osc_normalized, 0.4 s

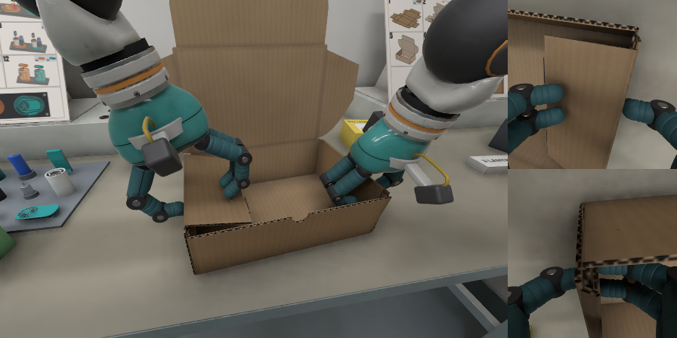R 462 -154 24, 28 10 -95, -24 97 3, 4, tips 0 -11 129, 12 10 128, -12 10 128. L 408 61 64, 11 -27 -96, -32 90 -29, 49, tips 0 34 129, 12 -32 131, -12 -32 131. Base. Head 0 33. Camera 197 0 253, 84 0 -55, 0 -100 0

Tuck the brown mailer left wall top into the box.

[0.000, 0.000, 0.000, 0.000, 0.000, 0.000, 0.99, 0.000, -0.003, 0.006, 0.000, -0.003, -0.006, 0.000, 0.000, 0.000, 0.004, 0.002, -0.030, 0.222, 0.075, -0.109, 0.25, 0.000, -0.004, 0.007, 0.000, 0.000, 0.000, 0.000, 0.000, 0.000, 0.000, 0.000, 0.000, 0.000, 0.000]
